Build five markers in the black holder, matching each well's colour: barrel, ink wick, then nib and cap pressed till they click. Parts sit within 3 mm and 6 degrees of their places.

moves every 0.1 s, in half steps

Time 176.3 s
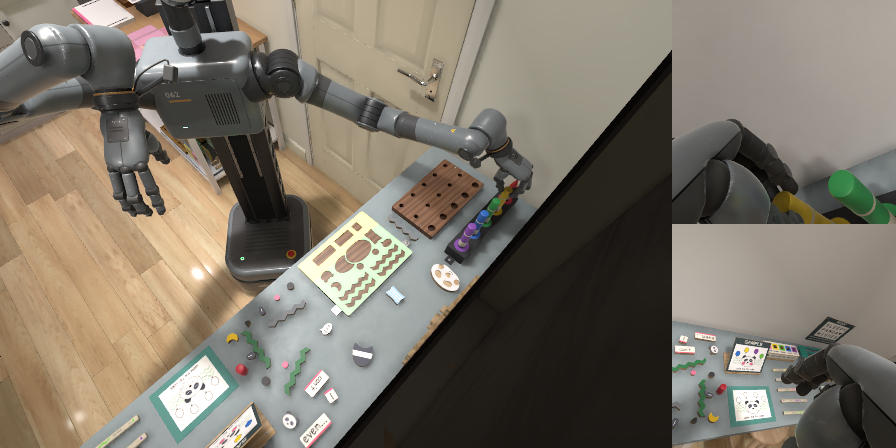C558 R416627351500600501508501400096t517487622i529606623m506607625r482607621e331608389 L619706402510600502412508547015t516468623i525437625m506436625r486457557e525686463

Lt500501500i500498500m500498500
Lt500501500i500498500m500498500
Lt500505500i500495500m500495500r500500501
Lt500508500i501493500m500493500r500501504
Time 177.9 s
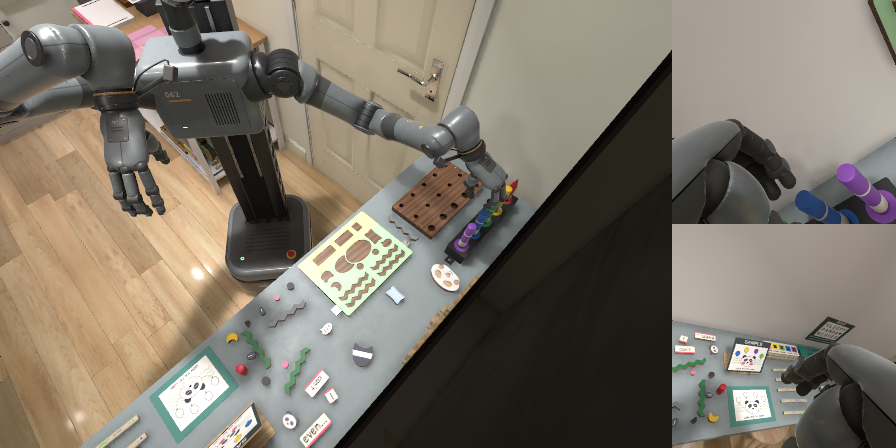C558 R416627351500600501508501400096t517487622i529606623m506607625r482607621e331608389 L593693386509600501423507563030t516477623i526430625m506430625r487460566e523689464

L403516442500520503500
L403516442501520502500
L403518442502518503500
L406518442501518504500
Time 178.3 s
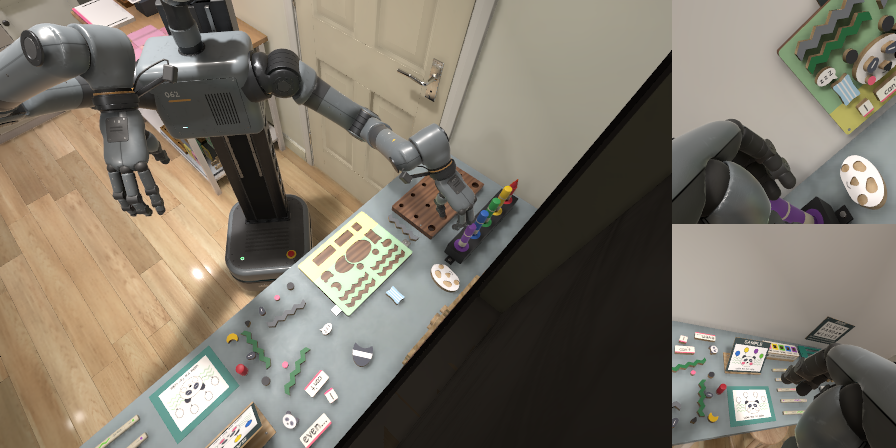C558 R416627351500600501508501400096t517487622i529606623m506607625r482607621e331608389 L569697371508600501434505575030t516477623i526430625m506430625r487460566e519694461

L406516442500520503500
L406516442500520503500
L404516443501520502500
L403514442501520502500e493504473
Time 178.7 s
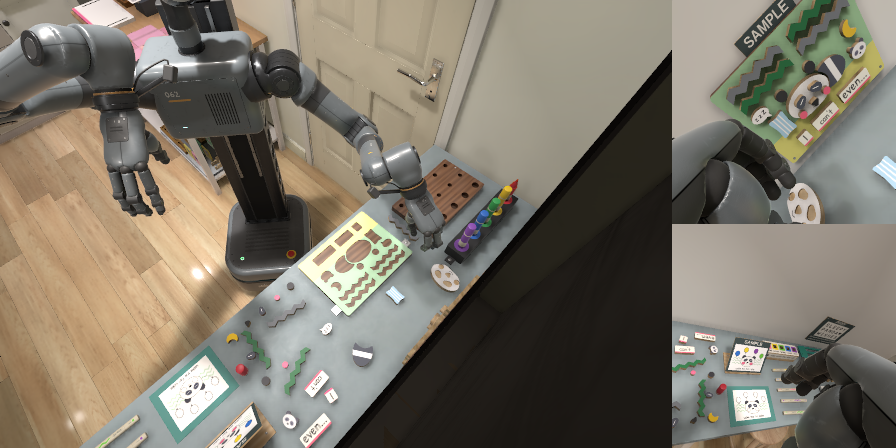C558 R416627351500600501508501400096t517487622i529606623m506607625r482607621e331608389 L548700359507600500445504584030t516477623i526430625m506430625r487460566e517697456

L405516441500520503500
L406516442500520503500
L406516442500518503500
L406514442501518502500
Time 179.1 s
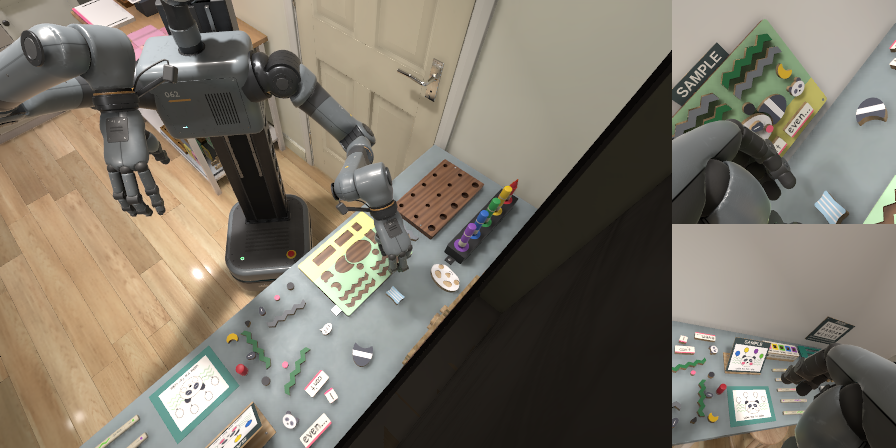C558 R416627351500600501508501400096t517487622i529606623m506607625r482607621e331608389 L530703347506600499456503590030t516477623i526430625m506430625r487460566e514698449

L406516442501520502500
L406516442500520503500
L406516442500520503500
L404516443500520503500
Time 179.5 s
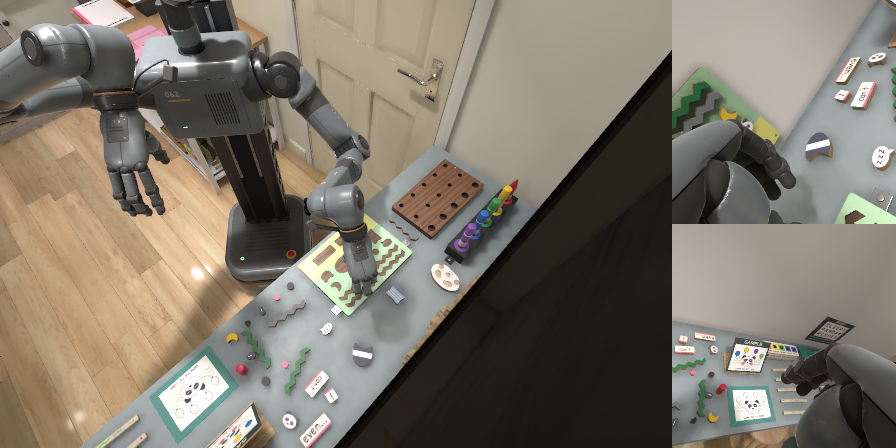C558 R416627351500600501508501400096t517487622i529606623m506607625r482607621e331608389 L507707333505600499472502596030t516477623i526430625m506430625r487460566e510699438

L406516442500518503500
L406514442501518502500
L406514442501520502500
L406516442500520503500
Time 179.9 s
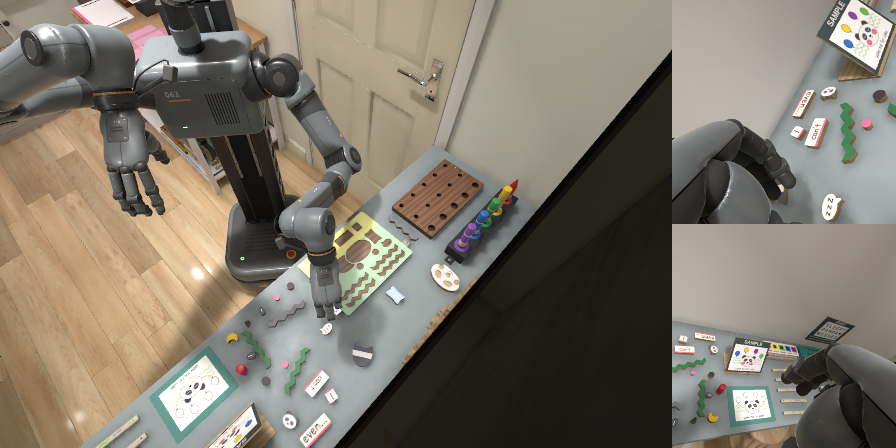C558 R416627351500600501508501400096t517487622i529606623m506607625r482607621e331608389 L488710322504600500484501599030t516477623i526430625m506430625r487460566e503698426

L406516442500518503500
L406514442500518503500
L406514442498520501500
L406516442498520501500
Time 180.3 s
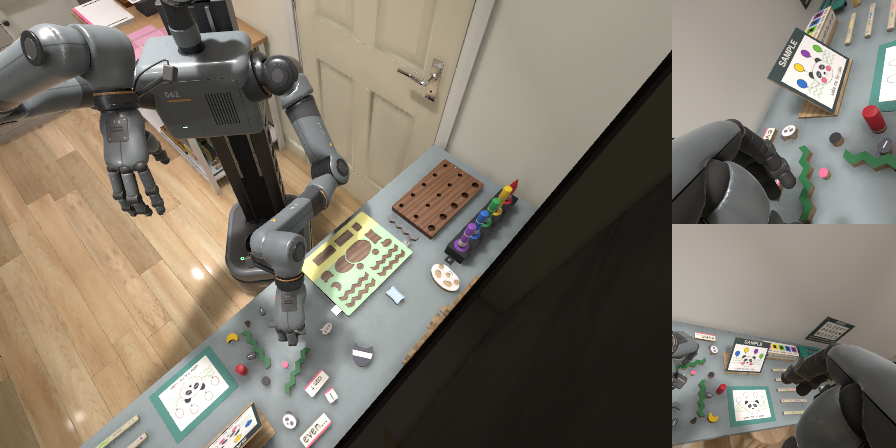C558 R416627351500600501508501400096t517487622i529606623m506607625r482607621e331608389 L465714308502600500501500600030t516477623i526430625m506430625r487460566e493696414

L406516442500520503500
L405514441500518503500
L405514441500518503500
L410514444500518503500
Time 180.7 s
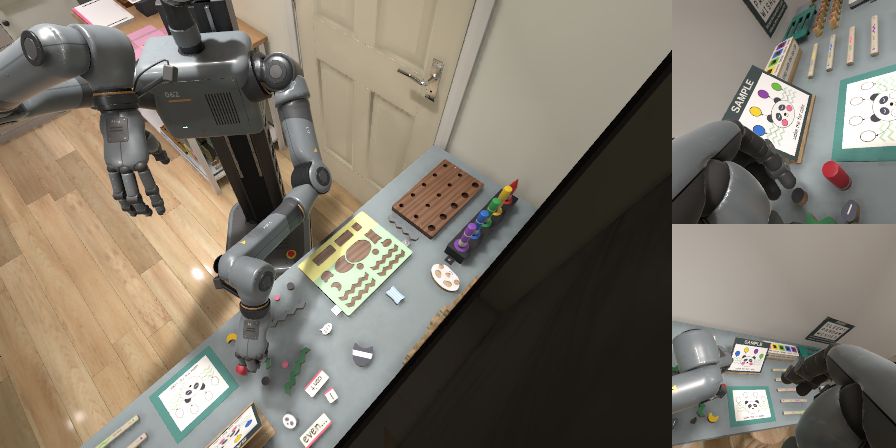C558 R416627351500600501508501400096t517487622i529606623m506607625r482607621e331608389 L444717295501600500515499599030t516477623i526430625m506430625r487460566e480689402

L428516456498516501500
L450518469498512501500
L471526481
L487530489498502501500
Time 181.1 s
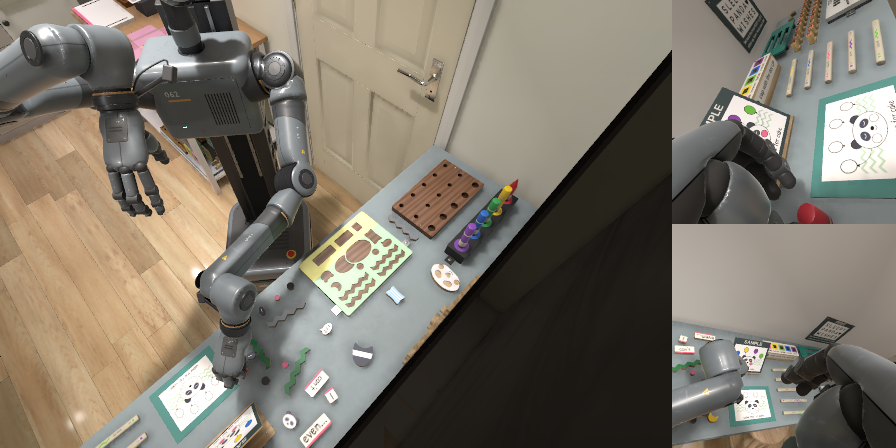C558 R416627351500600501508501400096t517487622i529606623m506607625r482607621e331608389 L434722289500600500522500598030t516477623i526430625m506430625r487460566e471684396

L495522496
hold
hold
hold
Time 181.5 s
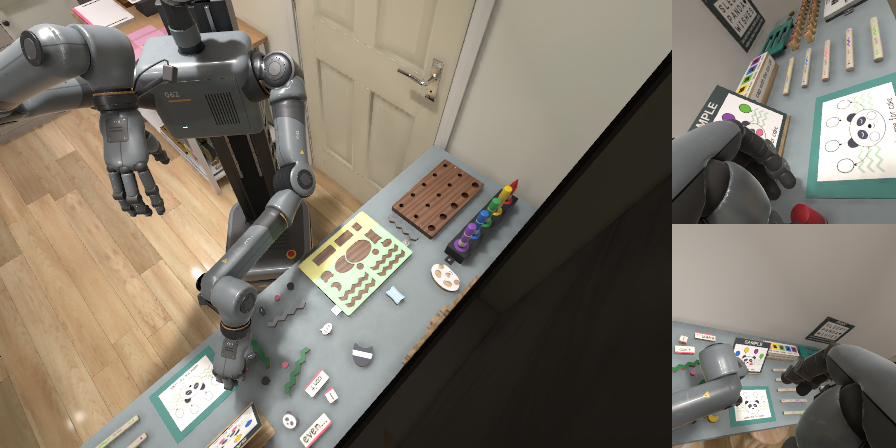C558 R416627351500600501508501400096t517487622i529606623m506607625r482607621e331608389 L434724289500600500522500597030t516477623i526430625m506430625r487460566e470684396

L502514499
L503530498t501498500i500502500m500504500
L502538499t501495500i500505500m500506500
L500534500m500506500
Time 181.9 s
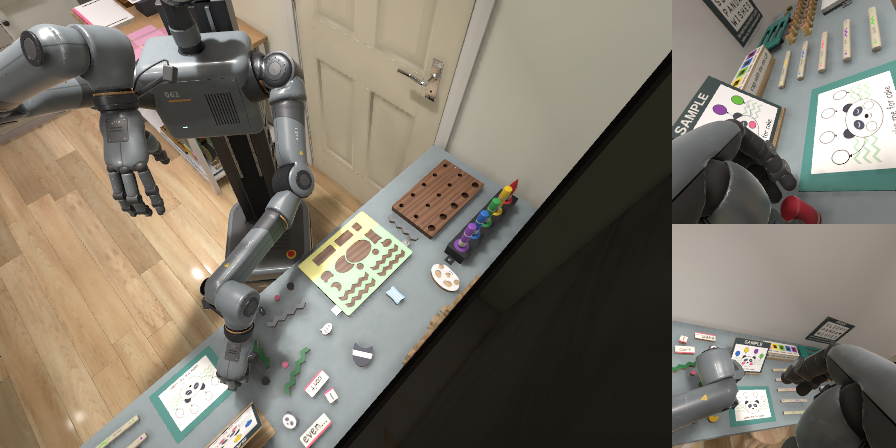C558 R416627351500600501508501400096t517487622i529606623m506607625r482607621e331608389 L434730288500600500522500597023t517474623i525433625m506434625r487460566e469685397

L500520500t500496500i500505500m500506499
L500506500t500497500i500505500m500506499
Lt500497500i500505500m500506500
Lt500501500i500505500m500499500
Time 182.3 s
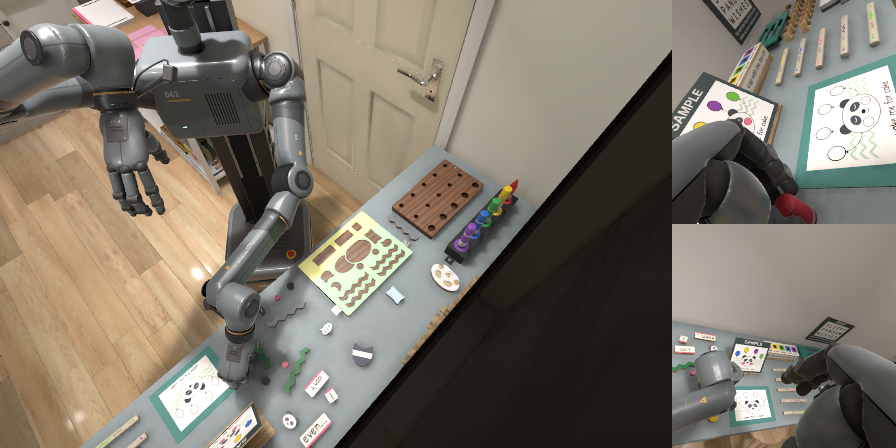C558 R416627351500600501508501400096t517487622i529606623m506607625r482607621e331608389 L434732288500600500522500597017t517472624i525438625m506439625r487460566e468685397

Lt500497499i500501499m500501499
Lt500493498i500501499m500502498r500500498
Lt500494499i500500499m500502499r500500497
Li500501500
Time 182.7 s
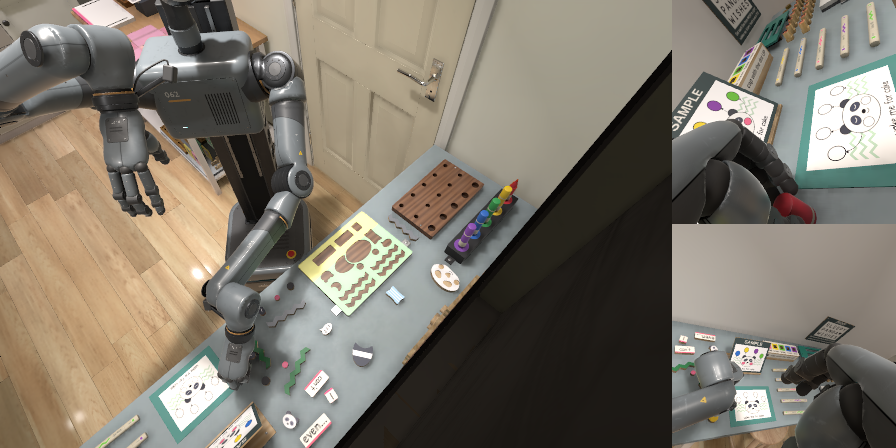C558 R416627351500600501508501400096t517487622i529606623m506607625r482607621e331608389 L434732288500600500522500597017t517471623i525438624m506438624r487460564e468685397

L500496500i500502500r500500497
L501480502t501496499
L505462504
L523442515
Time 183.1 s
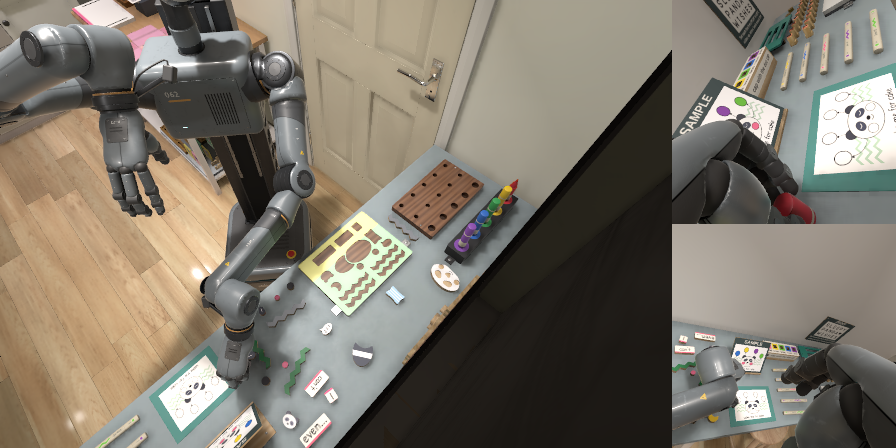C558 R416627351500600501508501400096t517487622i529606623m506607625r482607621e331608389 L435726289500600500522500597017t517471623i525438625m506438624r487460562e470685397

L542430531500498500500e555508514
L559444541500490500500m500503499r500499499
L570464545501480502500t500495499i500503499
L580480553503478500500r500499499
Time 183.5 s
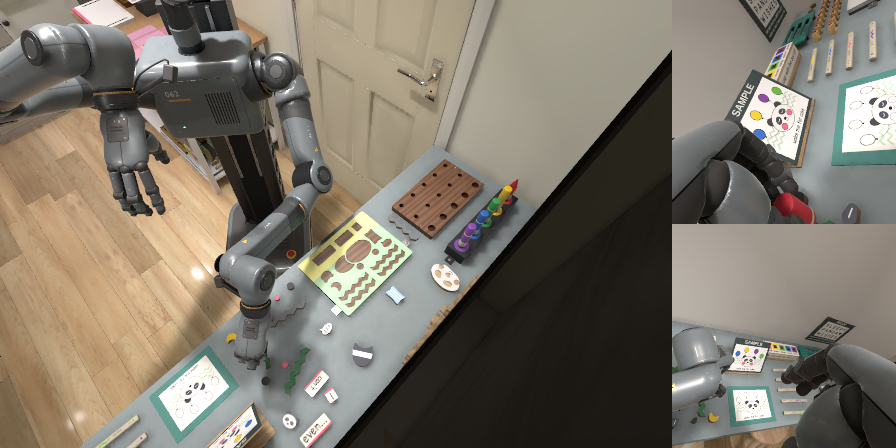C558 R416627351500600501508501400096t517487622i529606623m506607625r482607621e331608389 L449715298499600499513501599016t517471623i525438625m506438624r487459561e481689402

L588484557502480499500r500500499
L592486562502480499500t501495499r500500499
L593486561502480499500
L593488561503480500500
